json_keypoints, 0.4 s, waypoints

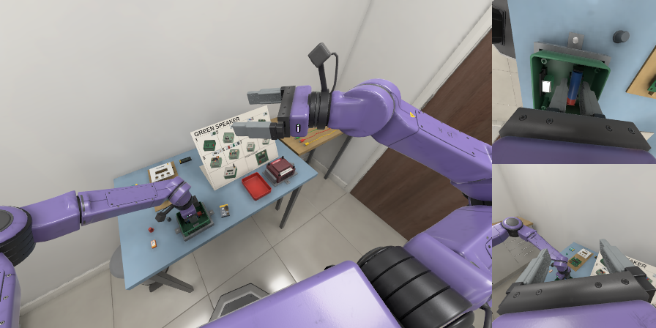R 420 -131 513, 59 78 -21, 81 -57 14, 94. L 483 90 30, 2 -1 -100, 97 23 1, 26. Base. Head -19 48. Camera 125 -26 697, 63 -22 -74, -33 -95 0
{"right": {"points": [349.2, -224.8, 537.4, 373.3, -98.3, 504.6, 465.7, -163.3, 520.5]}, "left": {"points": [481.7, 91.7, 150.2, 506.0, 95.3, 30.5, 460.9, 84.9, 30.0]}, "base": [0.0, 0.0, 0.000], "head": [-0.332, 0.837]}

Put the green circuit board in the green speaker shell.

{"right": {"points": [349.1, -224.6, 537.3, 373.3, -98.1, 504.5, 465.7, -163.1, 520.3]}, "left": {"points": [481.6, 91.7, 168.3, 506.0, 95.3, 48.6, 460.9, 84.9, 48.0]}}
